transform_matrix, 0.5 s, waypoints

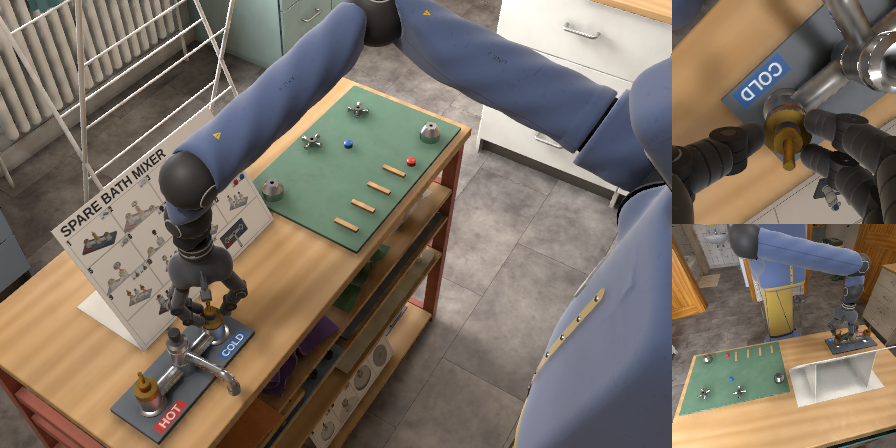R 760 135 98, 0 0 -100, 76 65 0, 28, tips 0 -26 177, 15 25 178, -15 25 178. Base. Camera 175 694 1192, 33 -58 -74, -88 -48 -1
matrix: -0.653 0.758 0.000 0.760 0.758 0.653 -0.002 0.135 -0.001 -0.001 -1.000 0.098; gripper: 0.028; thumb: 0.000 -0.026 0.177; index: 0.015 0.025 0.178; middle: -0.015 0.025 0.178
base: 0.000 0.000 0.000

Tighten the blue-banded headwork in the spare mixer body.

matrix: -0.992 -0.125 -0.001 0.763 -0.125 0.992 -0.001 0.134 0.001 -0.001 -1.000 0.099; gripper: 0.029; thumb: 0.000 -0.026 0.176
